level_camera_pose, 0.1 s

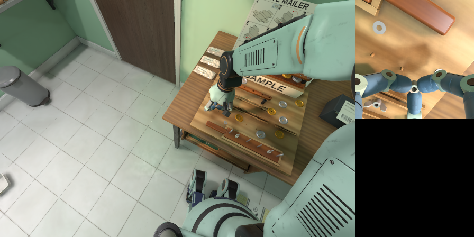R 166 560 307, 0 100 0, -87 0 49, 8, tips 0 -13 132, 10 6 133, -10 5 132. Base. Camera 615, 0 91 41, 100 0 0
R541640327500600500413500549008t500500500i500500500m500500500 B500500500

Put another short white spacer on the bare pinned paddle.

R549638317500600499420501560000t500503499i496497497m504498497
